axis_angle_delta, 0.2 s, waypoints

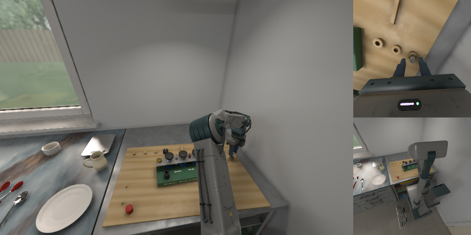R 559 -286 969, 0 0 -100, 43 -90 0, 34. Base. Camera 14 137 1538, 87 -13 -48, -14 -99 0

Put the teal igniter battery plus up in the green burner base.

position: 0.0 0.0 -0.7; rotation: -0.85 -0.34 0.39 0.1
